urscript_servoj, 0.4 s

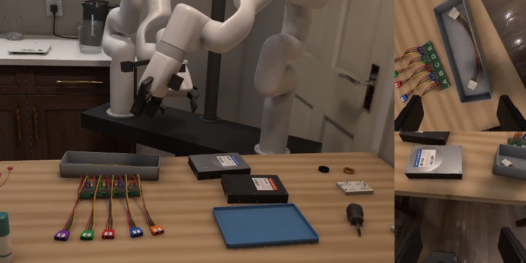R joints 151 13 -88 149 18 -14 4, 348 107 112, 52 51 -68, 70 -71 0, 89. L joints -79 9 100 125 -8 32 -55, 573 137 168, 38 -22 -90, -92 -22 -33, 86. Camera 1440 737 530, -83 -43 -36, -48 88 6
servoj([2.6380, 0.2300, -1.5357, 2.5936, 0.3196, -0.2426, 0.0760]) # right
rq_move(1) # right
servoj([-1.3820, 0.1594, 1.7518, 2.1763, -0.1433, 0.5518, -0.9512]) # left
rq_move(8) # left

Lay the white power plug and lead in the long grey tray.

servoj([2.6295, 0.2298, -1.5282, 2.5923, 0.3172, -0.2427, 0.0772]) # right
rq_move(0) # right
servoj([-1.7136, 0.2254, 2.1219, 2.2526, -0.4664, 0.4583, -0.5406]) # left
rq_move(0) # left
